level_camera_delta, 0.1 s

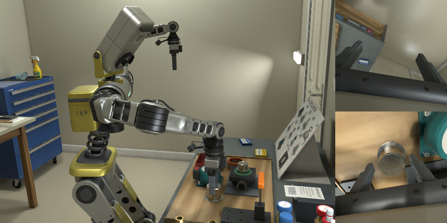R 141 557 1052, 0 100 0, 28 0 96, 72. L 28 211 1773, 0 100 0, 0 0 100, 110. Base. Camera 615, -1 25 97, 100 4 0

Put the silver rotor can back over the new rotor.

R501517500 L500500500 B500500500
